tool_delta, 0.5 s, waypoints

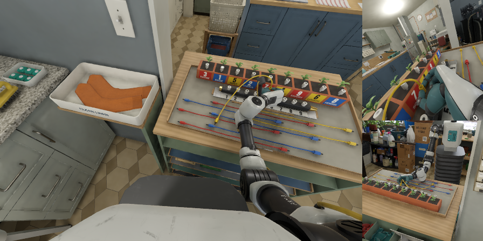R 435 553 530, 25 43 87, 97 -15 -21, 3, tips 17 33 107, 18 56 109, 7 45 62, -10 43 56, -22 41 51. Base. Head 3 57. Camera 632, 0 85 53, 100 0 0

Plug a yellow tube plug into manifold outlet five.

R497497494501498502497t501510493i503487492m500500500r499501500l500500500 B500500500
